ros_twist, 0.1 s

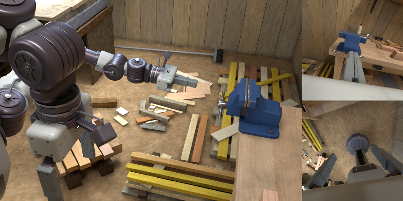R 377 28 1139, 0 0 -100, 0 -100 0, 104. L 517 619 995, 100 0 -9, 0 -100 0, 0. Camera 599 -269 1536, -23 79 -57, 96 28 0

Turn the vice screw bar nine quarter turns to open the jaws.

right_twist: {linear: {x: 0.000, y: 0.000, z: 0.000}, angular: {x: 0.00, y: 0.00, z: 0.00}}
right_gripper: {position: 0.104}
left_twist: {linear: {x: 0.070, y: -0.001, z: -0.005}, angular: {x: 0.00, y: 0.00, z: 0.00}}
left_gripper: {position: 0.000}
